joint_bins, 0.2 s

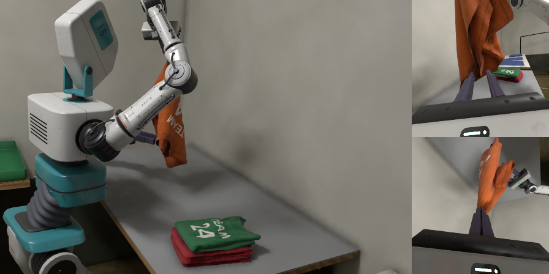R joints 135 23 -62 81 102 -103 31, 417 -44 574, 58 35 -74, -61 78 -11, 2. L joints 25 59 -39 127 129 -22 -66, 416 33 231, 31 -95 0, -95 -31 0, 36. Torso joints 316. Base. Camera -509 -1384 725, 62 74 -27, 78 -63 8

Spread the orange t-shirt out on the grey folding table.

128 128 128 128 128 128 128 4 144 121 112 124 114 134 141 72 128 128 128 128
